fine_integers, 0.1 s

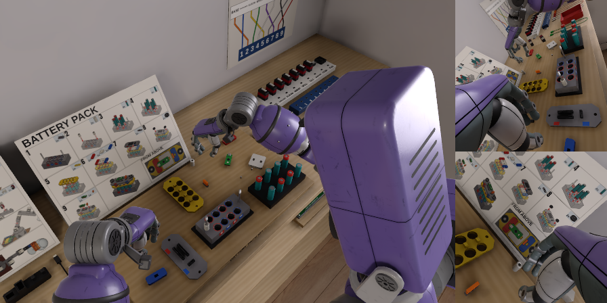R 657 -147 102, -1 0 -100, 94 34 -1, 22, tips 15 28 124, 24 64 125, 6 65 125, -10 40 66. L 486 184 182, 0 -1 -100, -52 85 -1, 19, tips 15 -30 124, 24 -63 125, 6 -64 125, -10 -40 66. Base. Camera 108 333 889, 47 -49 -73, -70 -71 3
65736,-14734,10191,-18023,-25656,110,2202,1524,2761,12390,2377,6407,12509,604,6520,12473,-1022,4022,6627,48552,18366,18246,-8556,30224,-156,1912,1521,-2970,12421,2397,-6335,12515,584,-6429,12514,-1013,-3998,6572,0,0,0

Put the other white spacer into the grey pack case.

67980,-12807,9032,-19341,-24774,31,1649,1579,3294,12276,2332,6051,12419,605,6267,12344,-1023,4021,6531,48639,20458,18353,-7675,30434,40,1933,1535,-2975,12422,2394,-6313,12514,583,-6433,12511,-1013,-4010,6558,3,-2,0
